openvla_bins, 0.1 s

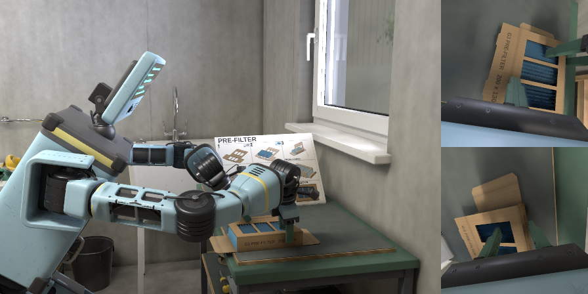R 198 256 1263, 10 88 47, 19 45 -87, 56. L 85 228 1347, 59 79 16, 19 6 -98, 0. Base. Camera 1294, -1 -98 -17

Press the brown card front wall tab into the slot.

129 130 128 128 128 128 121 128 128 128 128 128 128 0 128 128 128
